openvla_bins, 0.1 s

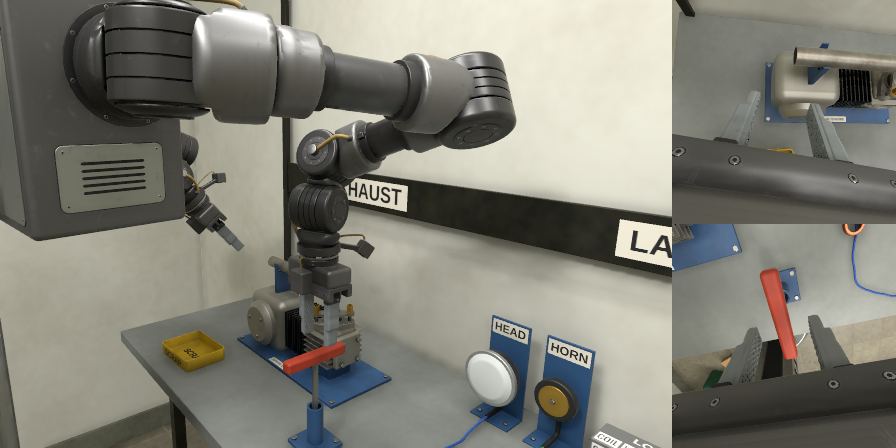R -29 178 795, -1 98 22, 63 17 -75, 51. L -245 43 1152, 55 68 48, 49 20 -85, 50. Camera 561, 1 -98 -22

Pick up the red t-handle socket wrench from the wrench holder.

128 128 128 128 128 128 118 128 128 128 128 128 128 116
